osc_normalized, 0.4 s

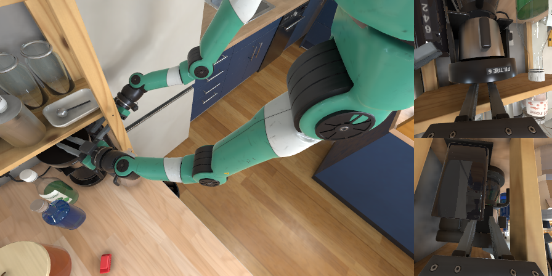R 478 -61 1093, 66 58 -48, -66 75 0, 28. L 532 20 1171, 86 -47 -20, 48 87 0, 20. Base. Camera 203 359 1763, -17 -50 -85, -98 10 14

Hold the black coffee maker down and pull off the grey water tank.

[0.025, 0.024, -0.023, 0.000, 0.000, 0.000, 0.31, 0.011, -0.005, -0.036, 0.000, 0.000, 0.000, 0.51, 0.000, 0.000, 0.000]
